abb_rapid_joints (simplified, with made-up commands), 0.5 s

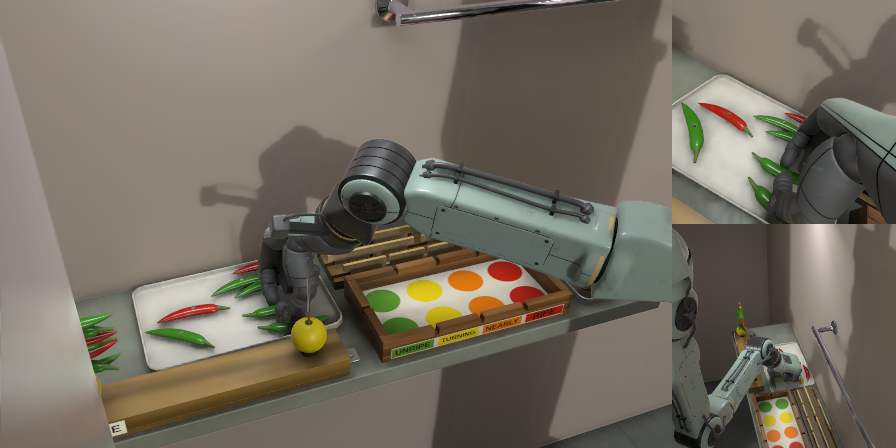R joints -13 0 98 -14 -66 54, 575 103 699, 6 29 -96, 84 -53 -11, 0, tips 22 42 130, 25 70 132, 8 52 90, -13 49 80. Torso joints 614. Camera 167 623 1296, 43 -70 -57, -85 -53 1
MoveAbsJ [-13.2,-0.3,97.5,-13.5,-66.0,53.9], v10, fine, tool0;
g_MoveTo 0.3;
Set_thumb [22.4,41.6,129.6];
Set_index [24.7,69.8,131.9];
Set_middle [8.0,52.1,89.7];
Set_ring [-13.3,48.6,79.9];
Set_torso [614.1];

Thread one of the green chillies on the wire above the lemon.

MoveAbsJ [-13.2,-0.3,97.4,-13.5,-65.9,53.9], v10, fine, tool0;
g_MoveTo 0.0;
Set_thumb [23.2,48.1,125.6];
Set_index [25.3,63.4,127.8];
Set_middle [8.0,52.3,82.6];
Set_ring [-13.3,48.6,73.8];
